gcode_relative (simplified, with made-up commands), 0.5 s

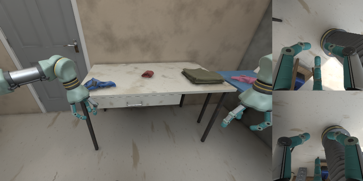R 496 -361 934, 0 0 -100, -98 20 0, 81, tips 0 -30 146, 31 17 146, -70 40 147. L 491 296 898, 0 -25 -97, -1 -97 25, 39, tips 0 28 146, 24 -14 147, -24 -14 146. Base. Head 8 32. Camera 112 13 1287, 84 12 -53, 14 -99 0

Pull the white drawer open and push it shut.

T1 G91 G1 X0.2 Y-0.8 Z-0.3 A0.1 B0.1 C0.0 S81.4
T2 G91 G1 X0.2 Y-0.7 Z0.3 A0.0 B0.0 C0.0 S39.4
M100 (base) 86.3 -103.6 6.9
